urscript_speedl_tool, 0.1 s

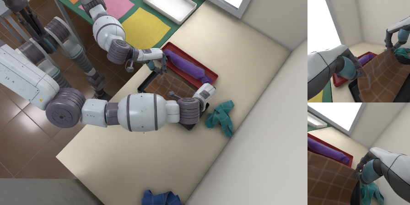R 233 937 365, 15 98 15, 73 -21 65, 0, tips 22 51 151, 30 69 154, 6 67 152. L 45 941 515, 42 89 -20, -82 28 -50, 0, tips 22 -48 154, 32 -64 155, 6 -60 154. Base. Camera 1047, 0 94 34, 100 0 0

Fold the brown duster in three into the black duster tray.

speedl(in_tool([0.000, 0.000, 0.000, 0.00, 0.00, 0.00]), a=5) # right
rq_move(255) # right
set_thumb([0.000, 0.000, 0.000]) # right
set_index([0.000, 0.000, 0.000]) # right
set_middle([0.000, 0.000, 0.000]) # right
speedl(in_tool([0.000, 0.000, 0.000, 0.00, 0.00, 0.00]), a=5) # left
rq_move(255) # left
set_thumb([0.000, 0.000, 0.000]) # left
set_index([0.000, 0.000, 0.000]) # left
set_middle([0.000, 0.000, 0.000]) # left
set_base([0.000, 0.000, 0.00])
